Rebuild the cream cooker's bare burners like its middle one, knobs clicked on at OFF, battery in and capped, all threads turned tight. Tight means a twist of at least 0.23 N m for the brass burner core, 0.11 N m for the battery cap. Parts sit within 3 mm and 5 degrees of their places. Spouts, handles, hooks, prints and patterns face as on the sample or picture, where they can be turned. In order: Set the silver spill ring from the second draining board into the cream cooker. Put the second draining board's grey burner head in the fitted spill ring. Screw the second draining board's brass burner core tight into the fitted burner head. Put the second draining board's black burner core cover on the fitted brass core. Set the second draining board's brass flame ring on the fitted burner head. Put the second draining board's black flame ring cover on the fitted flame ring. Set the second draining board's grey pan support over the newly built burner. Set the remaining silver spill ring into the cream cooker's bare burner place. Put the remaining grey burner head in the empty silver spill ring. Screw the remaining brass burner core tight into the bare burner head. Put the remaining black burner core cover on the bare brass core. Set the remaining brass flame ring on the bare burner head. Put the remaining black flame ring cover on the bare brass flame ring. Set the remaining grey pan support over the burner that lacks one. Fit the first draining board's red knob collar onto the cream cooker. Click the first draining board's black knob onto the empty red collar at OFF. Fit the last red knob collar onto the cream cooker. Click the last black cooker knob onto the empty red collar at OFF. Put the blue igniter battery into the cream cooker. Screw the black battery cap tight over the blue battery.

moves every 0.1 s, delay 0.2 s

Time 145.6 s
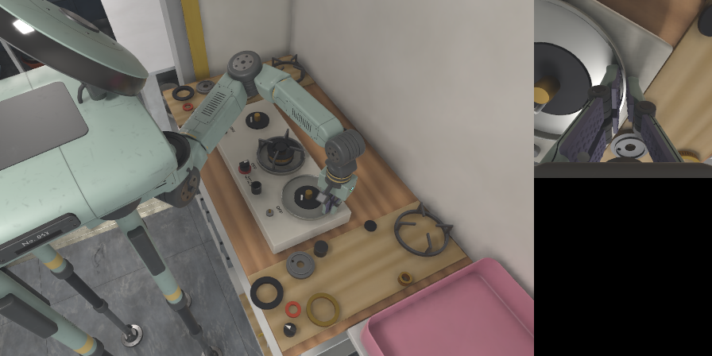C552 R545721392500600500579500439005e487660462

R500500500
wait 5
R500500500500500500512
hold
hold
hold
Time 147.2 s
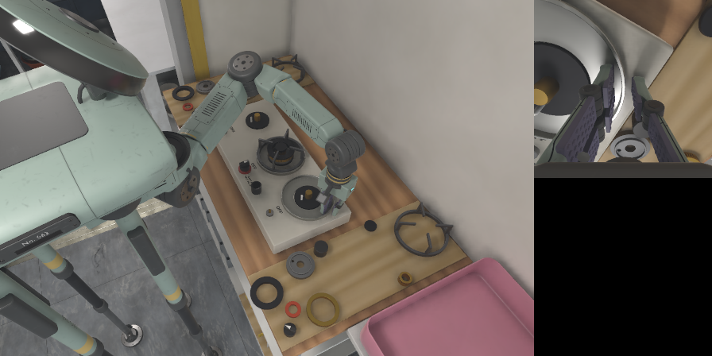C552 R545721392500600500579500439018e488660462

R484476475500493500540
R474484458500486500540
R469496450500480500540e522496482
R468508449500476500540e527500479
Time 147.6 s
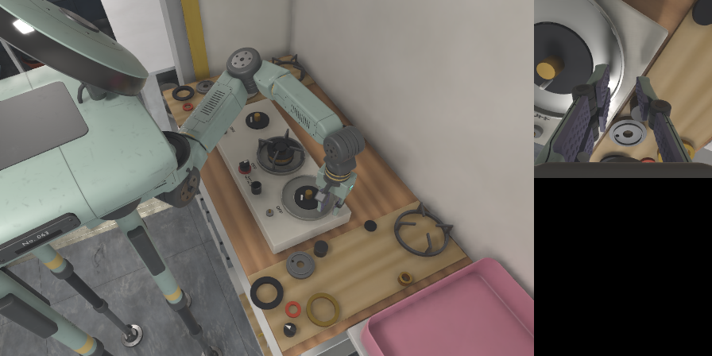C552 R541713385500600500583500445036e490653458

R470520452500473500540e528501478
R471528455500473500534e531509476
R480531469499478501500e524514483
R490529483499484501500e515511490
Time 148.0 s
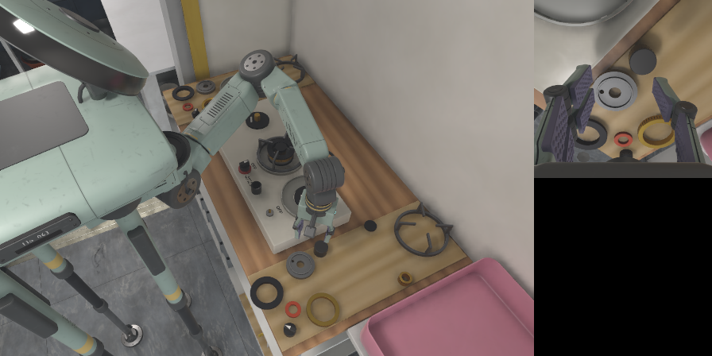C552 R526719361501600501598500482076e502654448

R496518493499491500500
hold
hold
hold
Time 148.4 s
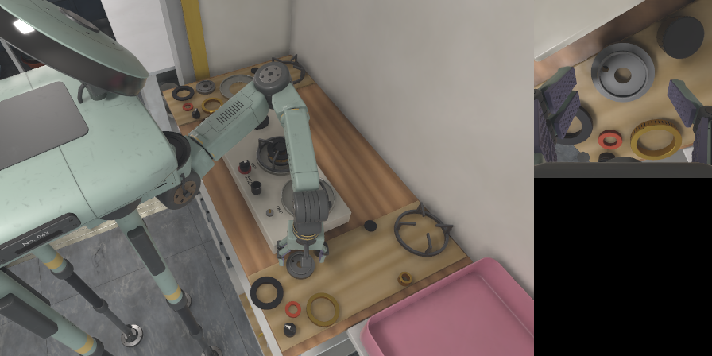C552 R523728357500600500600500498092e506657445

hold
R500511500
R500521500
R500521500
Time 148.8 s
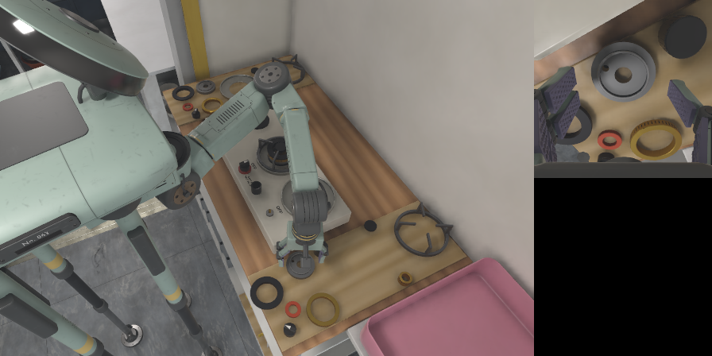C552 R523729357500600500600500497092e506657445

R500516500
R500508501
hold
R500500500
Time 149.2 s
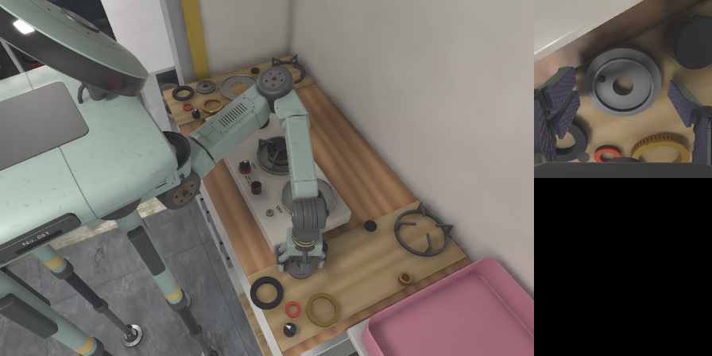C552 R523736357500600500600500497092e508661445

hold
R500500500500500500460
R500500500500500500460
R500500500500500500460
R500500500500500500460
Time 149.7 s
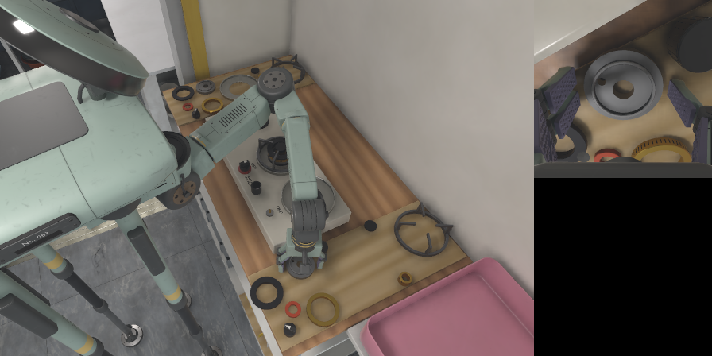C552 R523736357500600500600500497087e508661445

R500500500500500500460
R500500500500500500490
R500500500500500500490
R500500500500500500490
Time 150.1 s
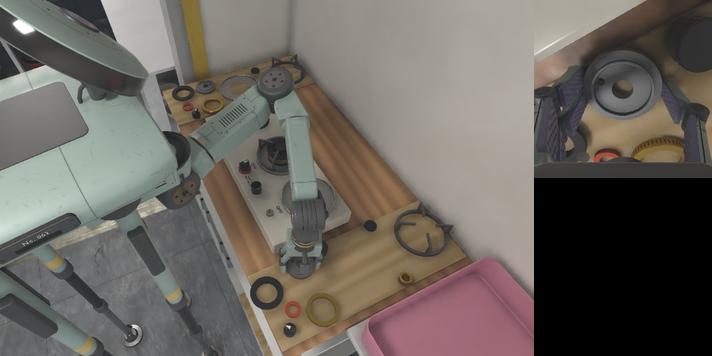C552 R523736357500600500600500497077e508661445

hold
hold
R500487500
R500472502500499500500
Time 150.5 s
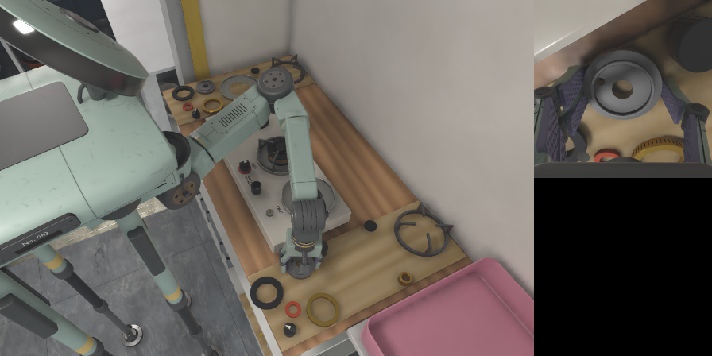C552 R523736357500600500600500497076e508661445

R502455509500493500500
R503447519500486500500e477481515
R506449532500479500500e473496524
R507459544500474501500e466500529
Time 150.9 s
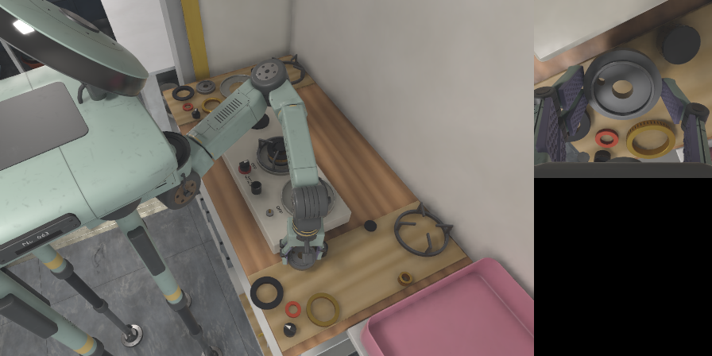C552 R524719361500600500600500508076e501654449

R509473554500472501500e458498531
R510484560501471500500
R510498562501471500500
R510508560501472500500
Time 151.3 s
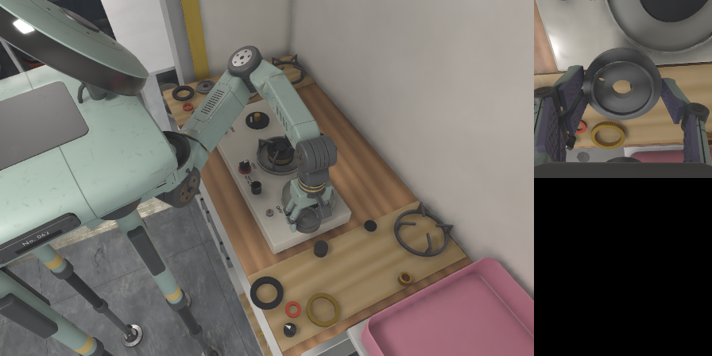C552 R527706383500600499589500546076e484654462

R507515546501478500500
R505518532501483500500
R503513515501491500500
hold
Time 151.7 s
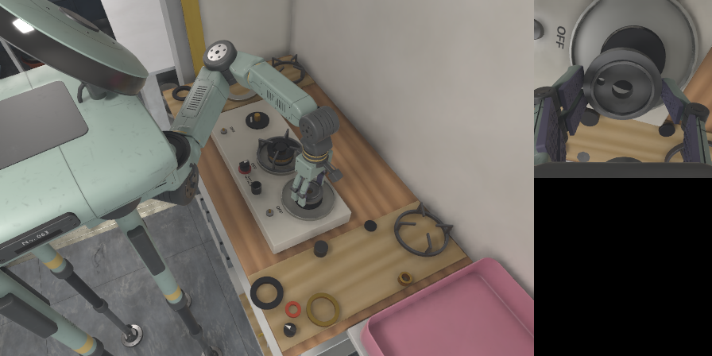C552 R530712403500600500569500573076e470656469

R500500500
hold
hold
R500501500
R499503500
